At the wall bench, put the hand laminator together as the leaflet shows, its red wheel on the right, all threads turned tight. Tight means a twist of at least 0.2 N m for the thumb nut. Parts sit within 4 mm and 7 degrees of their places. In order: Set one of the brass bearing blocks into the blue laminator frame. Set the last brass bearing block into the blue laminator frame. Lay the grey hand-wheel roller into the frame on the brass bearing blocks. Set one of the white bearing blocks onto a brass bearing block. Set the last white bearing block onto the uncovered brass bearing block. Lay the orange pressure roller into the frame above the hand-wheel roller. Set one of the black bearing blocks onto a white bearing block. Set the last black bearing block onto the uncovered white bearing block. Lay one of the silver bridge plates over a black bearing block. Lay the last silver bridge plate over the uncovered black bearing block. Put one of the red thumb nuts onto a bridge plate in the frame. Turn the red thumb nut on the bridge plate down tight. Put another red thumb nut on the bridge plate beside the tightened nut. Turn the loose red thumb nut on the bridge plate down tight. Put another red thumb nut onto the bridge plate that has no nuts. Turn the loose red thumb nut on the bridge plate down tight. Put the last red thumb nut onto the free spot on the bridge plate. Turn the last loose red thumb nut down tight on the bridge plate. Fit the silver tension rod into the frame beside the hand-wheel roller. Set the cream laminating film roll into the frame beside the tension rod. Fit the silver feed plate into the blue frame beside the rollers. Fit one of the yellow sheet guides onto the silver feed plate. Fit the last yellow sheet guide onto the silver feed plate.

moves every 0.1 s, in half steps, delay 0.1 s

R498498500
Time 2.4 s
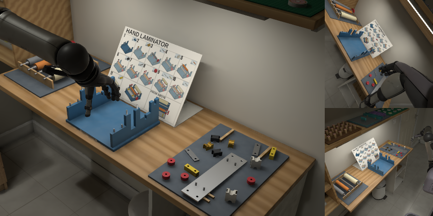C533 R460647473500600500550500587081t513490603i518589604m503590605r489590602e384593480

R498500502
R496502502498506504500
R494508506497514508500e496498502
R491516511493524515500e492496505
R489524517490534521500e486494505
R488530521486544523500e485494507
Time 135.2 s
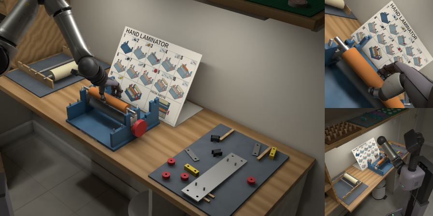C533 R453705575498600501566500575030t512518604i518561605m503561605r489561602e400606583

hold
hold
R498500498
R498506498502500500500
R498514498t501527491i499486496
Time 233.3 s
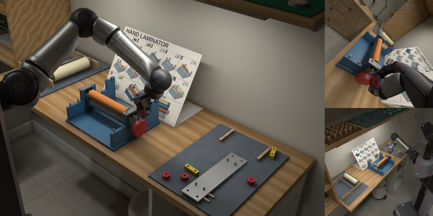C533 R485698544500600500448500586020t513522604i520555605m505554605r492536546e439617545

R396460610500420502500
R396458610500420502500
R394458611500420502500
R394458613500420500500e427492522
R394458613500420500500
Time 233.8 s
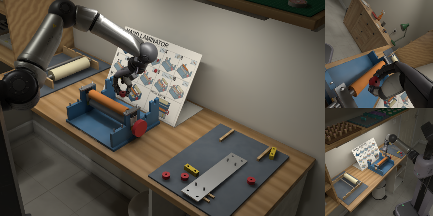C533 R465690566500600500412500547020t513522604i520555605m505554605r492536546e422613552

R396458610500420500500
R396458610500420500500
R396464608500422502500e463516517
R403480600500428502500e479522518
R416502587500438502500e492532521
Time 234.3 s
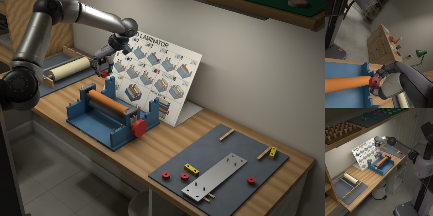C533 R445682588500600499400500494020t513522604i520555605m505554605r492536546e410614556

R439532563502454500500e496540524
R461556539502470500500
R479568520
R490564507
R498544500
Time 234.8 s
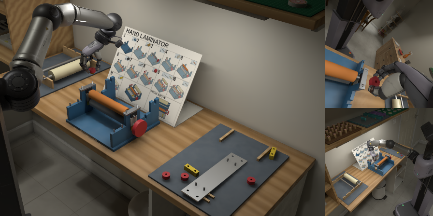C533 R434688601500600499407500464020t513522604i520555605m505554605r492536546e408621560

hold
hold
R498500496
hold
hold
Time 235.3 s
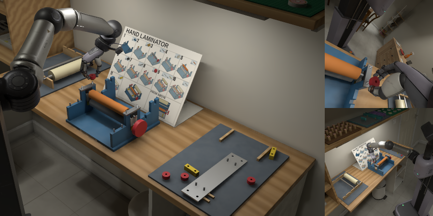C533 R434694601500600500407500463020t513522604i520555605m505554605r492536546e408624562

hold
hold
hold
R500498496
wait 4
R498502496
R498506494
R498510494
